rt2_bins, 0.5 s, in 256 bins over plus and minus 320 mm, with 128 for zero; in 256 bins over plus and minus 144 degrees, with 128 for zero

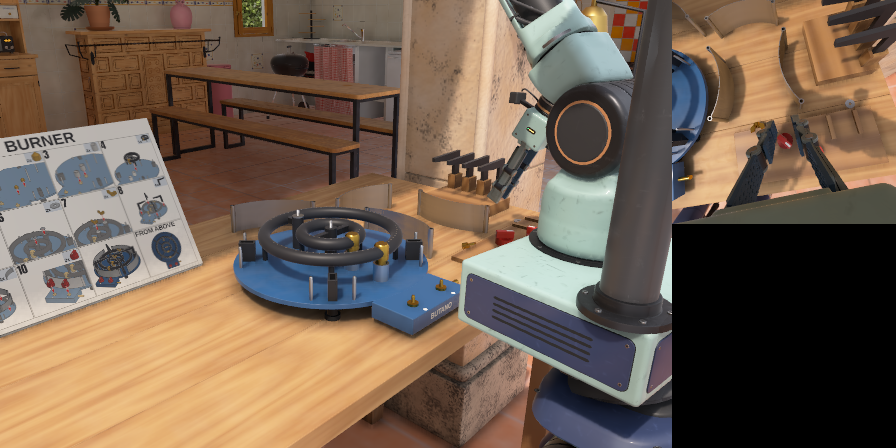R 388 -312 118, 43 8 -90, 18 -98 0, 28. Base. Camera -303 674 462, 73 -59 -34, -62 -78 0

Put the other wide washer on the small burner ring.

0 128 128 128 128 128 128 204 136 97 128
